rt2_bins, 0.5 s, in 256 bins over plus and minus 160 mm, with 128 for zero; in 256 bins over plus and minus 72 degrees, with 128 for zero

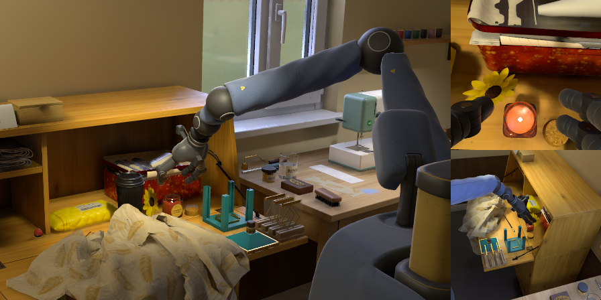R 893 116 126, 61 8 -79, 13 -99 0, 68, tips 0 -46 177, 15 44 178, -15 44 178. Base. Camera -823 900 740, 84 -47 -27, -48 -88 3

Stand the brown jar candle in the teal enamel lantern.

0 130 131 93 123 159 128 141 128 128 128 128 128 128 128 128 128 128 128 128
